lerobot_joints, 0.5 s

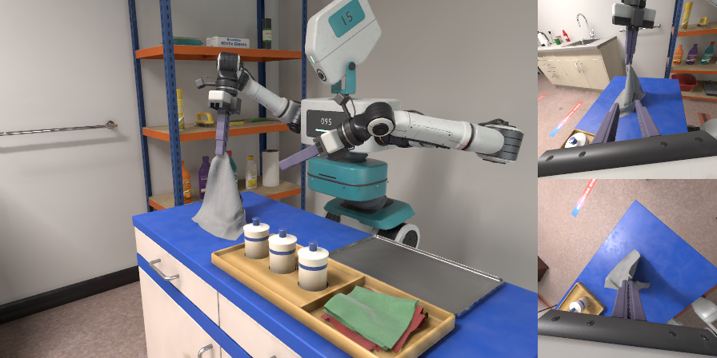R joints 124 18 -104 78 -65 84 -66, 532 -54 210, 21 10 -97, -81 -53 -23, 2. L joints 85 79 -72 115 -49 50 -42, 464 174 200, 34 -82 -47, -93 -38 0, 36. Torso joints 219. Base. Camera 1115 934 404, -59 -77 -24, -79 61 -1
{"right_j1.pos": 124.2, "right_j2.pos": 18.4, "right_j3.pos": -103.6, "right_j4.pos": 78.0, "right_j5.pos": -65.3, "right_j6.pos": 83.7, "right_j7.pos": -65.9, "right_grip.pos": 1, "left_j1.pos": 84.7, "left_j2.pos": 78.9, "left_j3.pos": -72.1, "left_j4.pos": 114.8, "left_j5.pos": -48.6, "left_j6.pos": 50.1, "left_j7.pos": -42.0, "left_grip.pos": 28, "t1.pos": 219.4, "forward.pos": 0.0, "left.pos": 0.0, "turn_left.pos": 0.0}

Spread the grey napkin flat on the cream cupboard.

{"right_j1.pos": 128.9, "right_j2.pos": 12.5, "right_j3.pos": -102.6, "right_j4.pos": 69.9, "right_j5.pos": -67.4, "right_j6.pos": 87.6, "right_j7.pos": -80.7, "right_grip.pos": 0, "left_j1.pos": 84.6, "left_j2.pos": 78.9, "left_j3.pos": -72.2, "left_j4.pos": 114.8, "left_j5.pos": -48.6, "left_j6.pos": 50.0, "left_j7.pos": -42.1, "left_grip.pos": 28, "t1.pos": 219.8, "forward.pos": 0.1, "left.pos": 0.0, "turn_left.pos": 0.0}
